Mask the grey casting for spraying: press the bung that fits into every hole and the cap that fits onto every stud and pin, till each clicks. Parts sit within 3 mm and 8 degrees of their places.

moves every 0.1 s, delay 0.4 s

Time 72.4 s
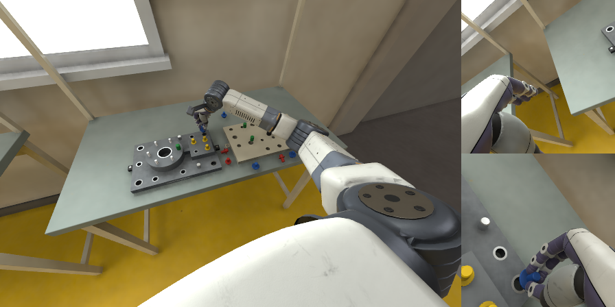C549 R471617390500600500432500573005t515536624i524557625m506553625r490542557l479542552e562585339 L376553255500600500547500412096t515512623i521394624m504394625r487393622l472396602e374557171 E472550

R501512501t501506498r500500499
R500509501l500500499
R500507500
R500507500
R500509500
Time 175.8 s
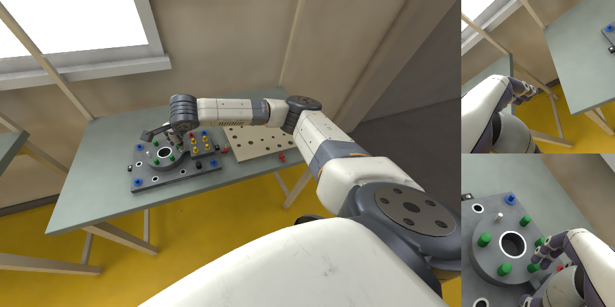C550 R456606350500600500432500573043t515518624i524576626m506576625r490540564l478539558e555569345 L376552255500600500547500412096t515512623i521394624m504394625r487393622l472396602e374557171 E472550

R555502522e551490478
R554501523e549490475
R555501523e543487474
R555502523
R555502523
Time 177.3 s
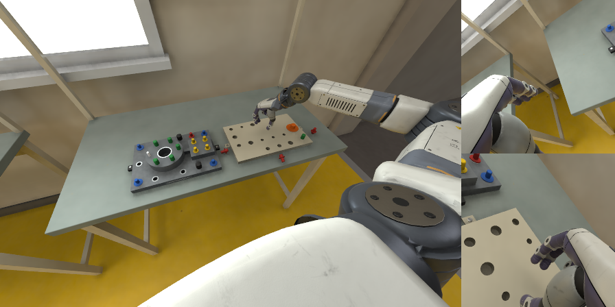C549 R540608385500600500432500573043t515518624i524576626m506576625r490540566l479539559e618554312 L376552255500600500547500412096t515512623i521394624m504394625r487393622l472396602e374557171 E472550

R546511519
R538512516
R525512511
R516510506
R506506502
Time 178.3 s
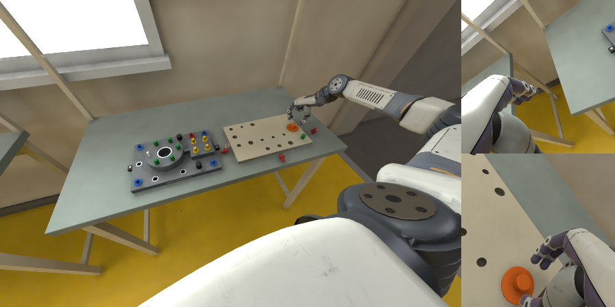C549 R580616401500600500432500573043t515518624i524576626m506576625r490540566l479539559e621552308 L376552255500600500547500412096t515512623i521394624m504394625r487393622l472396602e374556171 E472550

R499509500t500505500i500494500m500495500
R499517500
R500521500t500505500i500494500m500495500
R501517500t500504500i500494500m500495500
R500512500t500504500i500494500m501495500
R500507500t500504500i500494500m501495500
Rt500504500i500494500m500495500
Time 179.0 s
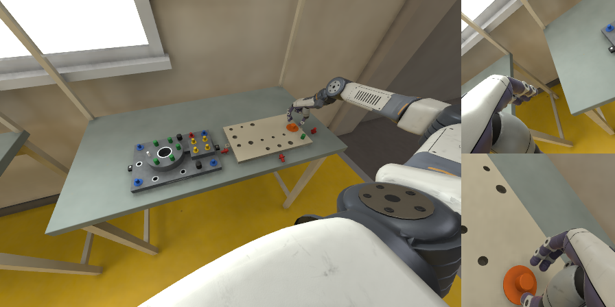C549 R580619401500600500432500573036t515521624i524571626m506572625r490540566l479539559e620553309 L376552255500600500547500412096t515512623i521394624m504394625r487393622l472396602e374556171 E472550

Rt500504500i500498500m500495500
Rt500505500m500495500
Rt500502499i500497499m500499499
Rt500508498i499492498m500496498r500500499l500500499
Rt501515496i498489497m499493497r500500497l500500497
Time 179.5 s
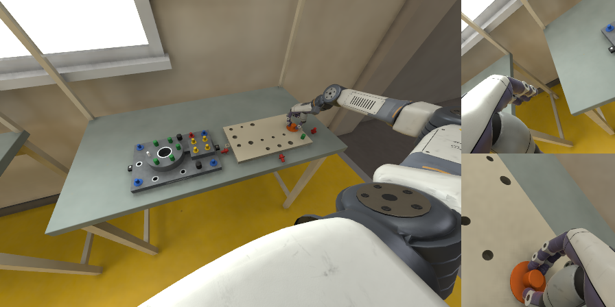C549 R580625401500600500432500573022t515527624i524563626m507565625r490540566l479539559e620554310 L376552255500600500547500412096t515512623i521394624m504394625r487393622l472396602e374556171 E472550

Rt501518495m499492497
R500500500t502518495i498490497r500500497l501500497
Rr500500497
R500497500r500500497l501501498
R500491500r500500497l500500498
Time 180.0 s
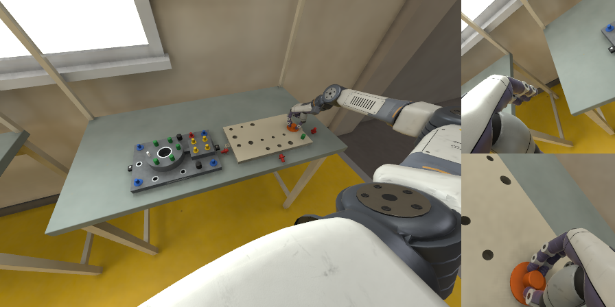C549 R580625401500600500432500573018t515528624i524561626m506562625r490540564l479539558e620554310 L376552255500600500547500412096t515512623i521394624m504394625r487393622l472396602e374556171 E472550

R497480499
R493470498r500501497l500500498
R484463495t502519494i498489496m500492497l500501498
R472460491t502520494
R460465486r500501499l500501499
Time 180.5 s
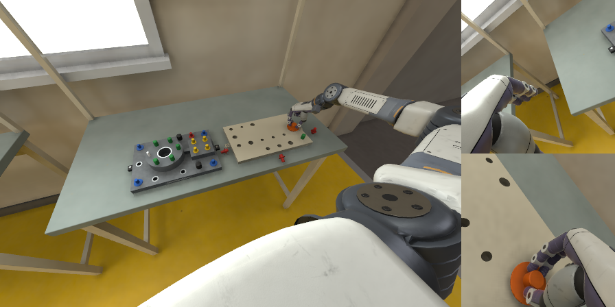C550 R580623401500600500432500573017t515529624i524561626m506562625r490540560l479540554e620554309 L376552255500600500547500412096t515512623i521394624m504394625r487393622l472396602e374556171 E472550

R452475484t502521493i498488496m500491496l500501499
R446484483r499501499
R444490482
R443493482e490505515
R443495482r500501499e487504519
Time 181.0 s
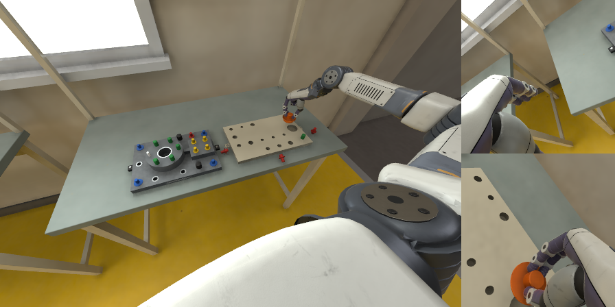C549 R567605397500600500432500573017t515529624i524560626m506562625r490541557l478541552e621551308 L376552255500600500547500412096t515512623i521394624m504394625r487393622l472396602e374556171 E472550

R443496481
R444496481
R444497481
R444498482
R444499482
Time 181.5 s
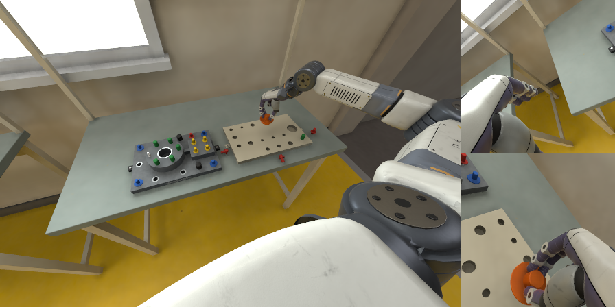C549 R539601388500600500432500573017t515529624i524560626m506562625r490542556l478541551e617554314 L376553255500600500547500412096t515512623i521394624m504394625r487393622l472396602e374557171 E472550

R444499482e466509527
R443498481e463506527
R443498481
R444499482t503520493
R444500482
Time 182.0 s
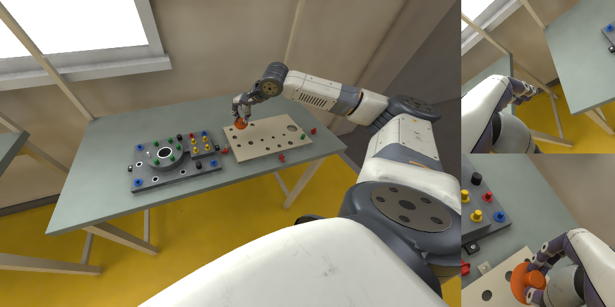C549 R510600378500600500432500573017t515529624i524560626m506562625r490543556l478541551e604559326 L376553255500600500547500412096t515512623i521394624m504394625r487393622l472396602e374557171 E472550

R443500481
R444501482e450505516
R444502481e448503513
R444502482e446502510
R444504482e445504506
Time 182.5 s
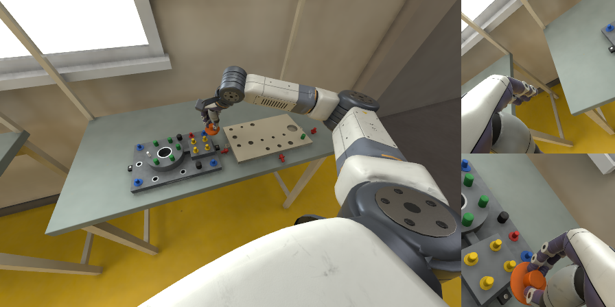C549 R481599369500600500432500573017t515529624i524560626m506562625r490543556l478541551e582563340 L376552255500600500547500412096t515512623i521394624m504394625r487393622l472396602e374556171 E472550

R444507482e445504502
R449511483e449506498
R458514485e459506496
R470515489
R482514494
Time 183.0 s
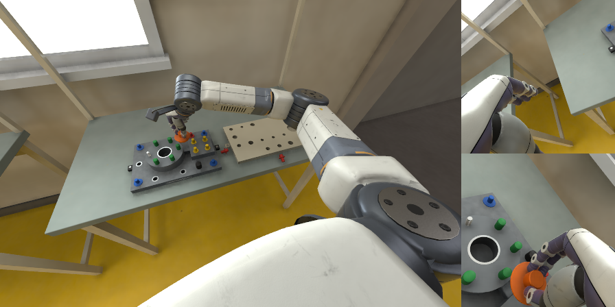C549 R452600360500600500432500573017t515529624i524560626m506562625r490543556l478541551e555565346 L376552255500600500547500412096t515512623i521394624m504394625r487393622l472396602e374557171 E472550

R492510498
R497505499
hold
Rt504520494
hold
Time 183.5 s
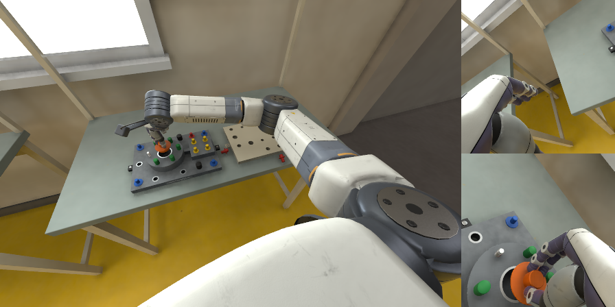C549 R436608354500600500432500573017t515529624i524560626m506562625r490543556l478541551e536568344 L376553255500600500547500412096t515512623i521394624m504394625r487393622l472396602e374557171 E472550

hold
R500505500t502515496i498491497m500494498r500501500
R499510500
R499511500
R499509501
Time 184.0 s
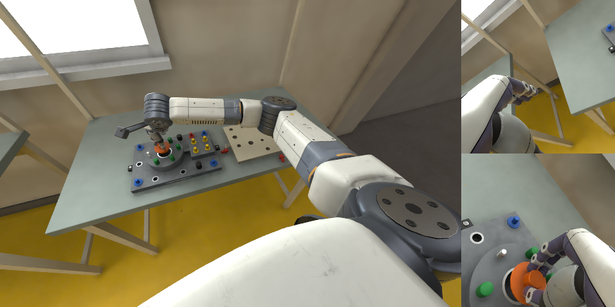C549 R435608354500600500432500573017t516529624i524560626m506561625r490543556l478541551e535568344 L376553255500600500547500412096t515512623i521394624m504394625r487393622l472396602e374557171 E472550

R500507501
R500507500
R501508500
R501510500
R501512500
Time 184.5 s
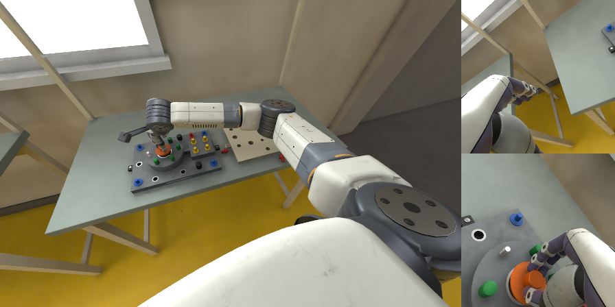C549 R435612354500600500432500573018t516529624i524560626m507562625r490543556l478541551e535570343 L376553255500600500547500412096t515512623i521394624m504394625r487393622l472396602e374557171 E472550

R500511500
R500509500t502516495
R501509500t502518494i498490496m499493497
Rt503520494i498489496m499492497
Rt503521493
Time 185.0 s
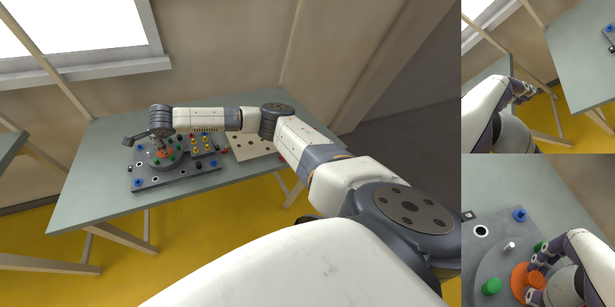C549 R435616354499600500432499573017t516529624i524560626m507561625r490543556l478541551e535573343 L376553255500600500547500412096t515512623i521394624m504394625r487393622l472396602e374557171 E472550

R501508500t503521494
R501506500t501511498i499494499m500496499
R501503500t500499500i500499500m500499500
R501501500t500498500i500502500m500502500
R501500500t500496500i500504500m500504500
R501496500t500493500i500511500m500509500r500499502l500499501
R501490500i500512499m500509500r500500504l501497503
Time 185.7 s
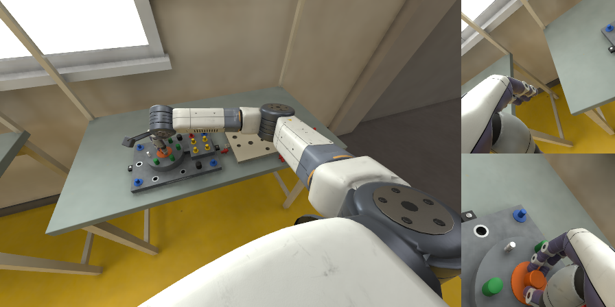C549 R434616355499600501432499573018t516529624i524561626m506561625r490543556l478541551e535573343 L376553255500600500547500412096t515512623i521394624m504394625r487393622l472396602e374557171 E472550

R506482501t499498500i499507499m501505500r500499504l501498505
R514476503i500501500r500497504l500499503e513484506
R528477506r500497504l500500502
R542484508r500499505l501499502
R553493510l501500502
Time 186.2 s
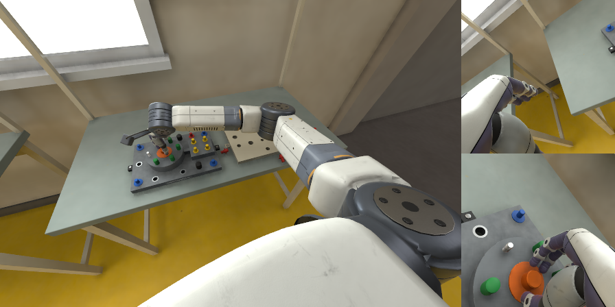C549 R435614354500600500432500573036t516521624i524572625m506571625r490543559l479539553e535572343 L376552255500600500547500412096t515512623i521394624m504394625r487393622l472396602e374557171 E472550

R557498511r500500502
R556500511r500500501l500500501
R556500511l500500502e558495491
R557501511e558493487
R557501511e557492483
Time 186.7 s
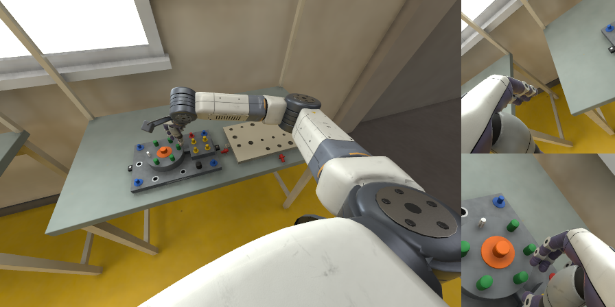C549 R454606358500600501432499573035t515522624i524572625m507571625r490540565l479538557e551568345 L376552255500600500547500412096t515512623i521394624m504394625r487393622l472396602e374557171 E472550

R556501510e553491480
R556501510
R557502511
R557501511
R556501511
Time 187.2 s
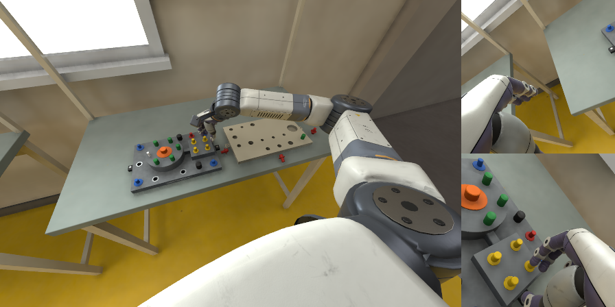C549 R483606363500600501432499573035t515522624i524572625m507571625r490540566l479539559e580566340 L376553255500600500547500412096t515512623i521394624m504394625r487393622l472396602e374557171 E472550

R557502510
R556502511
R556501511
R556501511
R557502511
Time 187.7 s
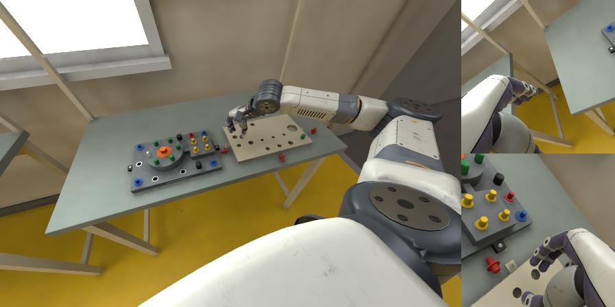C549 R512606369500600500432500573035t515522624i524572625m507571625r490540566l479539559e605560326 L376552255500600500547500412096t515512623i521394624m504394625r487393622l472396602e374557171 E472550

R557503511
R556503511
R556503511
R556504511
R556505510e509493480
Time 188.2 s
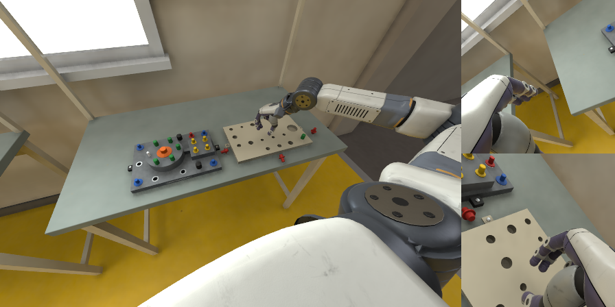C549 R541607374500600500432500573035t515522624i524572625m507571625r490540566l479539559e621551308 L376552255500600500547500412096t515512623i521394624m504394625r487393622l472396602e374557171 E472550

R555507510e506496485
R551508510e504499490
R545511509
R533511507
R521511504
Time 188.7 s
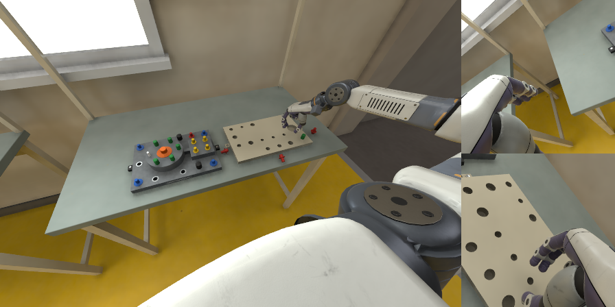C549 R569609379500600500432500573035t515522624i524572625m507571625r490540566l479539559e628545295 L376552255500600500547500412096t515512623i521394624m504394625r487393622l472396602e374557171 E472550

R511508501
hold
R501501500
hold
hold
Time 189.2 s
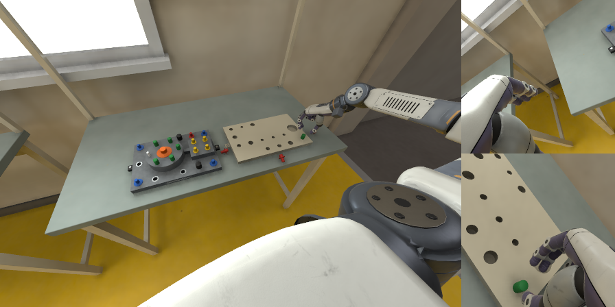C549 R587615383500600500432500573035t515522624i524572625m507571625r490540566l479539559e629545292 L376552255500600500547500412096t515512623i521394624m504394625r487393622l472396602e374557171 E472550

R500509500t500505500i500495500m500496500
R499518500
R500521500t500505500i500495500m500495500
R500517501t500504500i500495500m500495500
R500512500t500504500i500495500m500495500
R499507500t500504500i500494500m500495500
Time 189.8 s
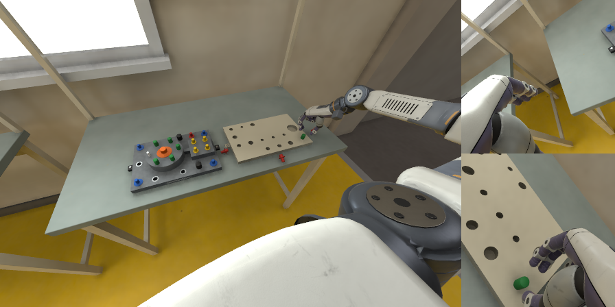C549 R588617383500600500432500573030t515524624i524569625m507569625r490540566l479539559e629545292 L376552255500600500547500412096t515512623i521394624m504394625r487393622l472396602e374556171 E472550

Rt500504500i500494500m500495500
R500501500t500504500i500494500m500495500
Rt500504500i500494500m500495500
Rt500502499i499498499m500499499
Rt501509497i498496498m499497498r500500498l500501499
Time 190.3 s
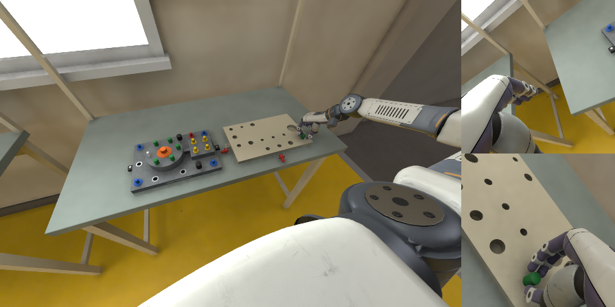C549 R587624383500600500432500573015t515531624i524561626m507561625r490540566l479539559e628546294 L376552255500600500547500412096t515512623i521394624m504394625r487393622l472396602e374556171 E472550

Rt502515495i498494497m499495497r500500497l501500497
Rt502514496r500500497l501500497
Rt501510497i499495498m500496498r500500497l501501497
Rr500500497l501501497
R499496500r500500497
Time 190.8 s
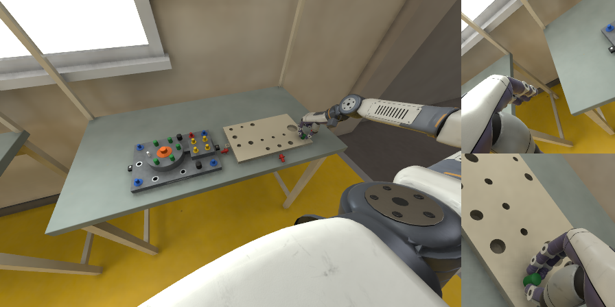C549 R587624383500600500432500573010t515533624i524557625m506559625r490540565l479539559e628546294 L376552255500600500547500412096t515512623i521394624m504394625r487393622l472396602e374557171 E472550

R499491500m500495498r500500497l500500498
R493484498
R484477496r500501497l500500498
R471475494
R458477492
